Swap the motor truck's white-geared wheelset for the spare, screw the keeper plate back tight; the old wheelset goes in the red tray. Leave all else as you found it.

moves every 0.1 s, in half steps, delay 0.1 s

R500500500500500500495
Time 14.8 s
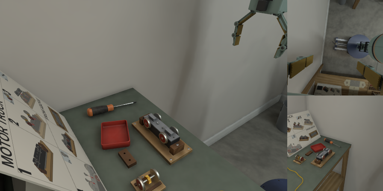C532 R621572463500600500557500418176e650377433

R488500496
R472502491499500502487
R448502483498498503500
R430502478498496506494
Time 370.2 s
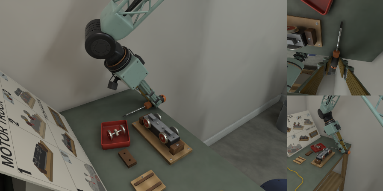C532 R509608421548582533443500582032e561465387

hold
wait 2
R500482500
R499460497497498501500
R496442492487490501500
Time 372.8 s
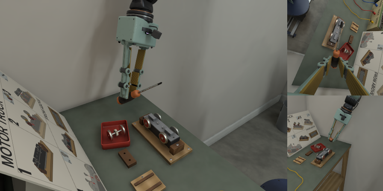C532 R486588404483592465441462429032e588435409

R466508500507460539500
R463508504513460538500
R462510505515462537500
R462512505518464537500
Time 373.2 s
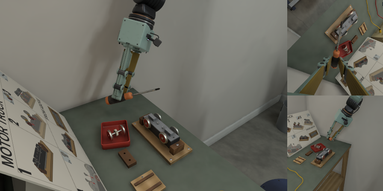C532 R478589404469588463477456414032e588435410

R462512510522464535500
R460514509525464534500
R456518511529462532500
R451520515534460531500
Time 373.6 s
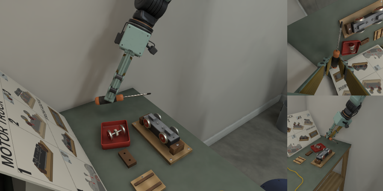C532 R470592406457584467512469406032e586437410

R450526516537462528500
R455534515533466526500
R469538510522478518500
R485536504510492510500
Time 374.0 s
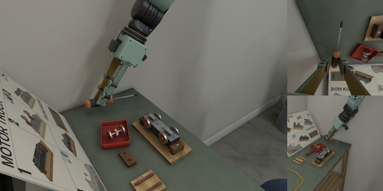C532 R460599409449582474543498410032e580443410

R497522501
R500510500502500501500
hold
hold
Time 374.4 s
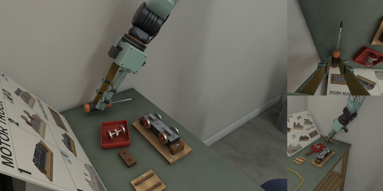C532 R459602410448582475543500410032e579445410

hold
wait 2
R500512500
R502524501498502499500
R502528501
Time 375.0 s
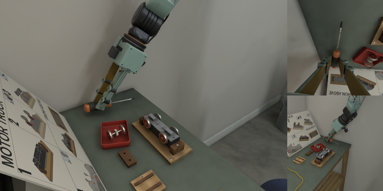C532 R459603410448582475543500410032e579445410

R502520501
R500512500
hold
hold
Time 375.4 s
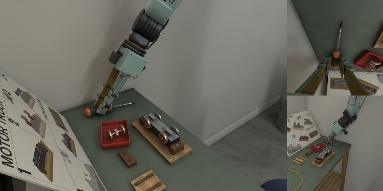C532 R459608410448582475543499410032e577448411

R500500500500500500526
hold
hold
hold
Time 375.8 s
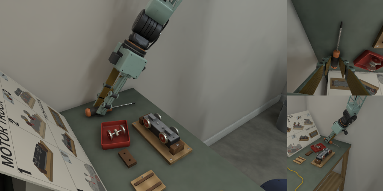C532 R459608410448582475543499410044e577448411

hold
hold
R500498500
R502484501
R504466501500500500503
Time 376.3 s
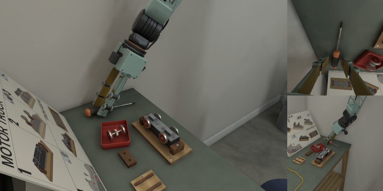C532 R459607410448582475543499410058e577448411

R509446501
R516432499501500498508
R533422491
R551422482500498500507
